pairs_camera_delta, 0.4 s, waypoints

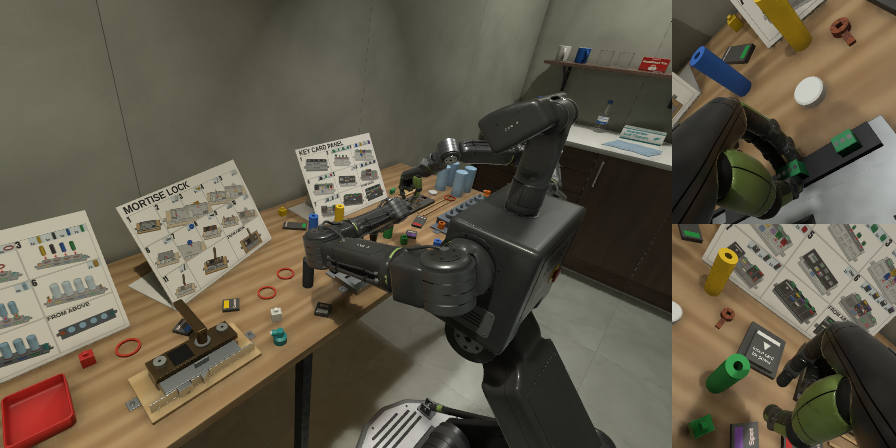R 254 -92 1274, -7 87 49, -70 -39 60, 10, tips 15 30 124, 15 64 125, 6 44 74, -10 40 66, -22 39 60. L 90 85 1211, -8 87 49, 73 39 -56, 8, tips 15 -34 124, 24 -57 125, 6 -58 125, -10 -43 56, -22 -41 51. Base. Camera 703, 7 -86 -50

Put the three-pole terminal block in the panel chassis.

R: position x=+0 y=+0 z=+0 rotation rx=-0.1 ry=+0.0 rz=+0.0 grip=+1 thumb thumb_x=+0 thumb_y=+0 thumb_z=+0 index index_x=+1 index_y=-1 index_z=+0 middle middle_x=+0 middle_y=+0 middle_z=+0 ring ring_x=+0 ring_y=+0 ring_z=+0 little little_x=+0 little_y=+0 little_z=+0 | L: position x=-1 y=+13 z=+6 rotation rx=-0.3 ry=+0.0 rz=+0.0 grip=-8 thumb thumb_x=+3 thumb_y=-21 thumb_z=-8 index index_x=-2 index_y=+10 index_z=-4 middle middle_x=-1 middle_y=+8 middle_z=-4 ring ring_x=+0 ring_y=+0 ring_z=-1 little little_x=+1 little_y=+1 little_z=+1 | base forward=+0 left=+0 turn_left=+0.0
